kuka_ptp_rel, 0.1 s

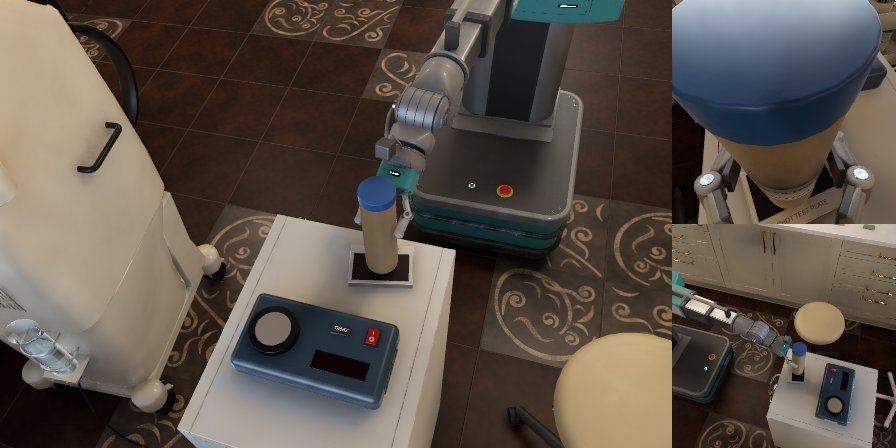R joints 8 92 84 0 -26 1, 872 -123 127, 89 -14 -44, -15 -99 -1, 53. Torso joints 514. Camera 1376 54 860, -54 -27 -80, -31 94 -11

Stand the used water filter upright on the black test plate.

GRIP(44.8)
SET_torso({t1 -4.5})
